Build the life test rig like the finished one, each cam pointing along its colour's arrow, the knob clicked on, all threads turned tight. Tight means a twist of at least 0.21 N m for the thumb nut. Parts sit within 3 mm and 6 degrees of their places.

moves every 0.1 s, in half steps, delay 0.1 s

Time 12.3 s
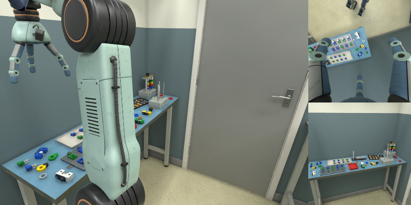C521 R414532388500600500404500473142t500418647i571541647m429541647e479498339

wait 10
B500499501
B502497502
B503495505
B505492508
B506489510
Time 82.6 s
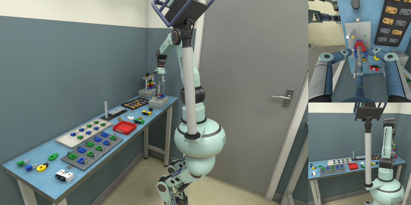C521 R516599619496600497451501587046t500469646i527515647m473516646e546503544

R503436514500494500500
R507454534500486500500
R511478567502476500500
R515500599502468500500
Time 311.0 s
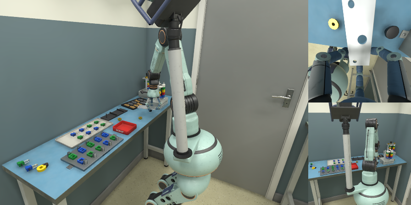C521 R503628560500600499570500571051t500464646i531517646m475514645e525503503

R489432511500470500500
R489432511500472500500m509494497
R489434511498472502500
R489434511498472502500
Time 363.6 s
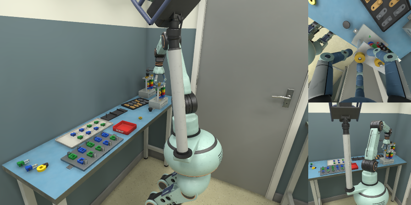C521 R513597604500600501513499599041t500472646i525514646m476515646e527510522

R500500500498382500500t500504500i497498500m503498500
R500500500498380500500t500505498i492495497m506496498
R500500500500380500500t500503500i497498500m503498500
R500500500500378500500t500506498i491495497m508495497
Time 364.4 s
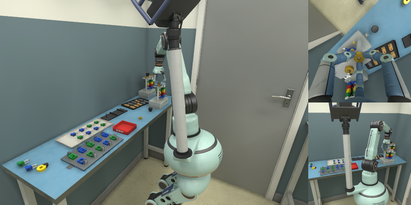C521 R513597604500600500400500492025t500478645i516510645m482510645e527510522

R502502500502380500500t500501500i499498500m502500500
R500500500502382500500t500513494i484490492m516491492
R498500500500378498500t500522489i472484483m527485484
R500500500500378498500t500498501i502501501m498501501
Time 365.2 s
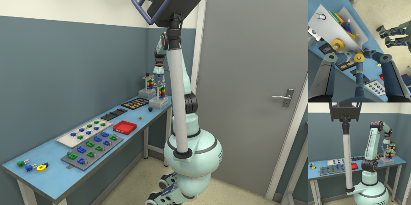C521 R513597604500600500492500400020t500481645i515510645m485509645e527510522

hold
Rm522485485
hold
R500500500500512500500
R500500500500552500500
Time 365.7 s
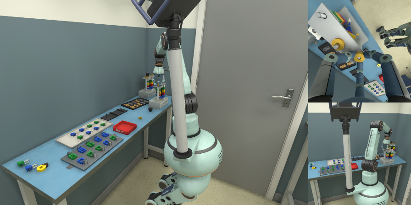C521 R513597604500600500489500401020t500481645i515509645m486510644e527510522

R500500500500590500500
R500500500500608500500
R500498500500612500500
R500498500500612500500
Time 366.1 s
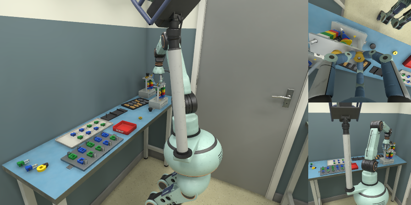C521 R513597604500600500425500433020t500481645i515509645m486510644e527510522

R500500500500614500500
R500498500500610500500
R502498498500610500500
R502500498500610500500
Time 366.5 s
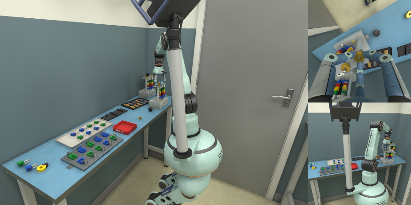C521 R513597604500600500401500510020t500481645i515509645m486510644e527510522

R502498498500614500500
R502498498500612500500i477483483m521484485
R500498498502612500500
R500498496502610500500
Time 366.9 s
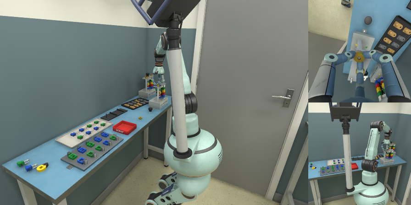C521 R513597604500600500441500580020t500481645i515509645m486510645e527510522

R500498496500612502500
R500498496500612502500
R500498496500612500500
R500498496500612500500
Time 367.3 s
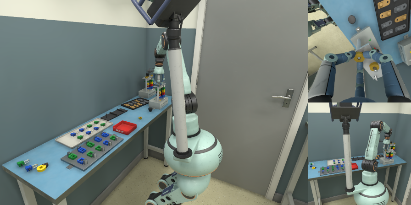C521 R513597604500600500520500598020t500481645i515509645m486510645e527510522

R498498496500610502500
R498498496500610502500
R498498496500612500500
R498498496500614500500
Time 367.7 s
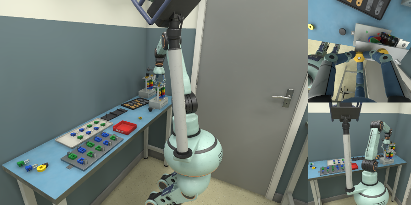C521 R513598604500600500585500552020t500481645i515509645m486510645e527510522

R496498496500612500500
R496498498500612500500m520482485
R496498498500612500500
R496498498500612500500
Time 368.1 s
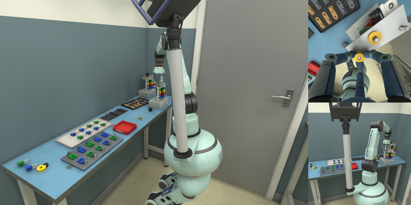C521 R513598604500600500596500472020t500481645i516508645m486510645e527510522

R496498500500612502500
R496498500502610500500
R498498500502602500500
R498498502500560500500i473487482m516480486
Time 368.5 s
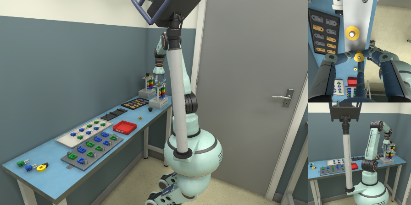C521 R513598603500600500547500412020t500480645i518504645m490512644e527510522

R500498504500522500500i471490482m514478486
R500500500500486500500i471491482m512477486
hold
hold
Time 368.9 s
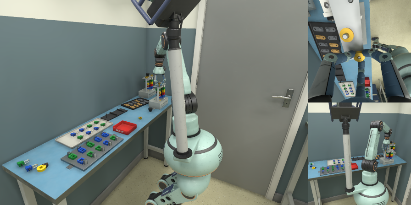C521 R513598603500600500546500411020t500480645i517505645m489511644e527510522

Rt501520489i472491482m513477486
hold
R500500500500498500500t500511496i485495493m509489494
R500498500500492500500t500501500i500500501m501500500
R498498500500490500500t500498500i502501500m498501500
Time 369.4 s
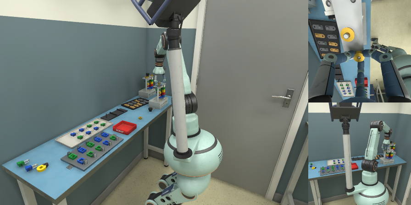C521 R513597603500600500549500413022t500479646i518506645m488511645e527510522

R498498500t500497500i503502500m497502500
R500498500
hold
R500496500t500501500
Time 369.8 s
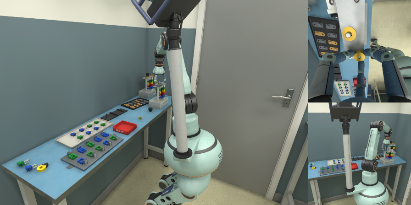C521 R513597603500600500551500414028t500476646i521507645m486513645e527509521

Rt500499500i502503500m495500501
R500490500t500495501i504506501m491502502
R500480500i504506501m491502502
R500460500500488500500i503505501m493502501
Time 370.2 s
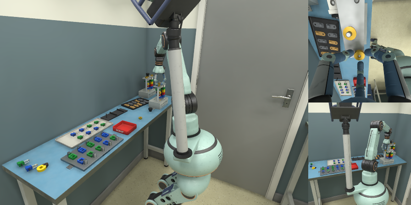C521 R513595603500600500551500414037t500473646i523512646m479514646e527509521

R500436498500468500500t500498500
R493432490500456500500
R486456479500454500500i501501500
R477492466500450500500
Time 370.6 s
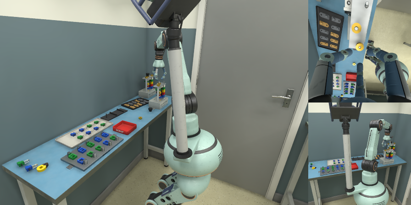C521 R512583601500600500573500431042t500471646i525514646m475515646e528507517

R470528450500438500500
R463550439500428500500
R459560431500420500500m499499500
R457562429498418500500
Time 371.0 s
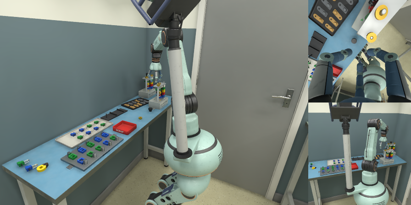C521 R504592588500600501597500477043t500471646i526515646m475515646e527504508

R457562429498418500500
R457564429500416500500
R459562429500418500500
R459562429500418500500
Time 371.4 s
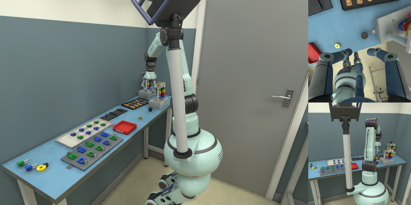C521 R495606573500600501593499538043t500471646i526515646m474514646e525503503

R457564429498416500500
R457564429498416500500
R457564429498416500500
R461564431500418502500
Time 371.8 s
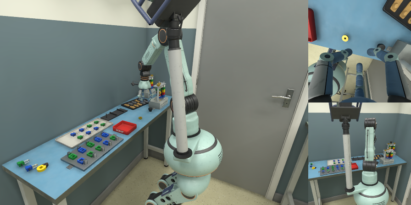C521 R485620557501600500551499586043t500471646i526515646m474514646e522503501

R463564439500422502500
R472562452498430500500
R486550479498450500500
R498538494498470502500
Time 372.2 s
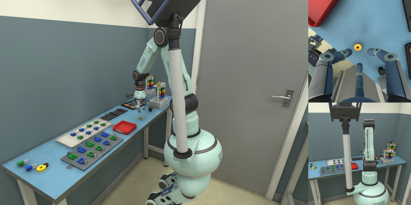C521 R480633548501600500504499600043t500471646i526515646m474514646e517505504

R502526500
R500516500500498500500
R500510500
hold
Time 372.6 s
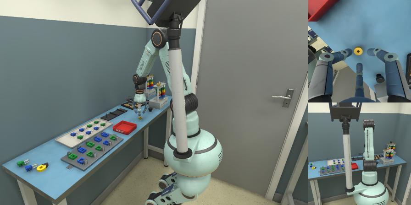C521 R480637548500600500498500600043t500471646i526515646m474514646e515507506

hold
R500500500
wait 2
R500504500
R502510500
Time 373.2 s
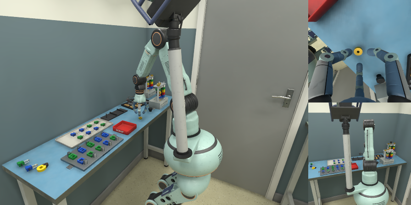C521 R480637548500600500498500600043t500471646i526515646m474514646e515507506

R502520498500498500500
R502526496
R502528496500498500500
R502528498t500505500i495497500m505498500
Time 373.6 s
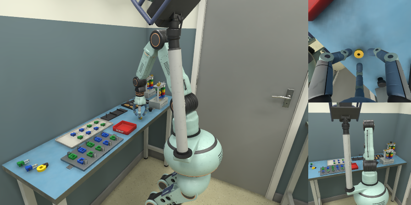C521 R480643547500600500497500600043t500471646i526515646m474514646e512509509

R502522500t500511500i490494500m510495500
R500512500t500511500i490494500m510494500
R500506500t500501499i498499499m502499499
Rt500505497i492496496m508495496
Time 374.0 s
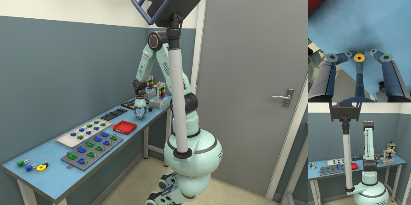C521 R480646547500600500497500600025t500480646i517510647m482511647e510510511

Rt500510495i488493493m514492492
Rt500512496i486492493m515491493
Rt500509497i488493495m513493494
Rm512493494
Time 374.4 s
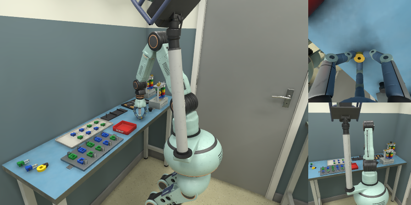C521 R480646547500600500497500600022t500481645i516509645m483510645e510511511

R500498500t500509496
R500486500i488494494
R500470502500494500500
R502444504500474500500
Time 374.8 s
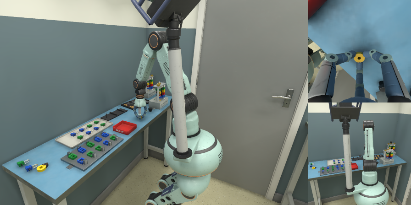C521 R480643547500600500495500600022t500481646i516509646m483510645e512509509

R505420510500452500500
R514396523500432500500i488493493m513492493
R523384538500420500500t500511495i486492492m515491492
R532390558500418498500t500513494i484491491m517490491
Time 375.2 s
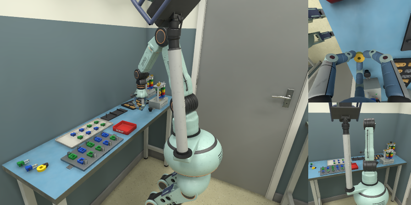C521 R483622552499600500451499587021t500481646i516509645m483509645e523503499

R540398573500416498500t500514493i483491490m518490490
R547410589500414498500
R553424596500414498500
R560438604500414498500
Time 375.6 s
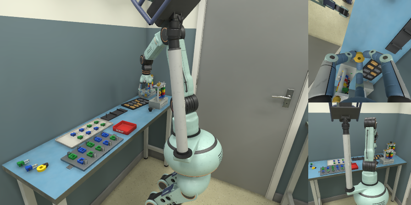C521 R493602569499600500409499541021t500482645i515509645m483509645e527502499

R560448608500416498500
R562456612502414498500
R562462612502414498500
R563464614500416500500
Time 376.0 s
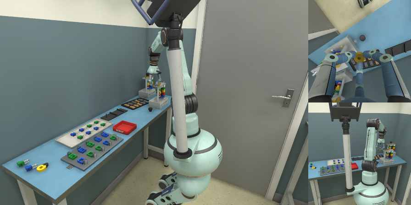C521 R506591593500600500402500479021t500482645i515509645m483509645e527505512

R565464616500414500500
R565468614502414500500
R562470610502418500500
R555476598502428498500
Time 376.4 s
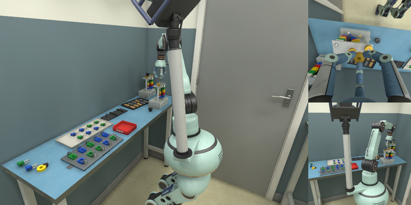C521 R520584617499600499433499426021t500482645i515509645m483509645e530515532

R544488581502440498500
R526506548502456500500
R512522521502468500500
R502524506502482500500
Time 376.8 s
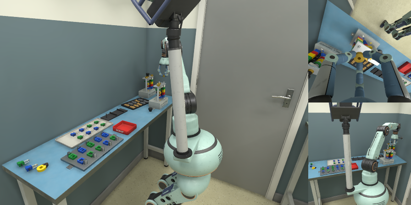C521 R526584629500600500463500407021t500482645i515509645m483509645e532523542

R500520502
R500512500
R500506500t500509496i489495495m512493494
hold
